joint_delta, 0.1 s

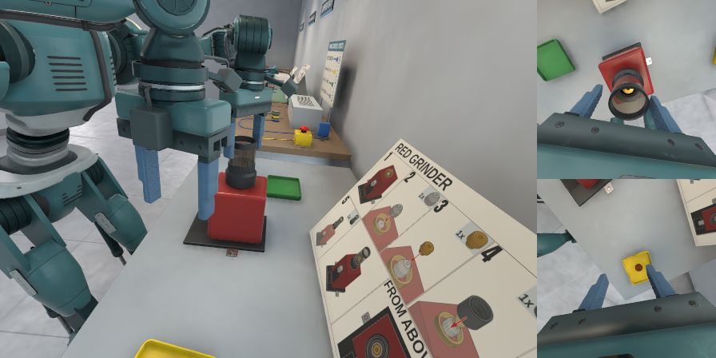R joints 116 54 -110 95 -75 90 138, 481 -296 232, 1 0 -100, 99 -16 1, 66. L joints 99 6 -89 74 -83 94 -136, 489 -28 214, 0 0 -100, -41 -91 0, 80. Torso joints 375. Base. Camera 624 -562 408, -12 89 -43, 98 19 11

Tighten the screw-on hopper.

R499500500501499499501500 L546511522501536540497500 T501 B500500500
